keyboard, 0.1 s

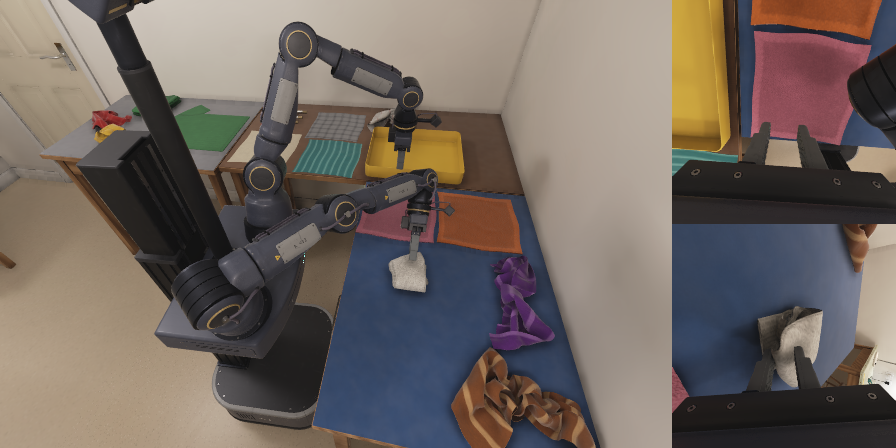R 191 749 579, -16 68 -72, -13 -74 -66, 25. L 180 609 853, 0 100 0, -20 0 -98, 33. Base. Camera 1589, -3 72 69, 100 5 0

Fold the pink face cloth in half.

R> r2 i1
